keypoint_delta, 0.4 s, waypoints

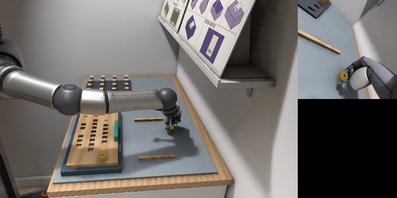R 99 528 766, 0 100 0, 45 0 89, 14, tips 13 20 104, 13 57 106, 6 36 62, -8 34 55. Base. Camera 552, 1 47 88, 100 -3 0

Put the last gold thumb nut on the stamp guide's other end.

R499464500507499513494499488t501511497i501490497m500500497r500500498 B500500500
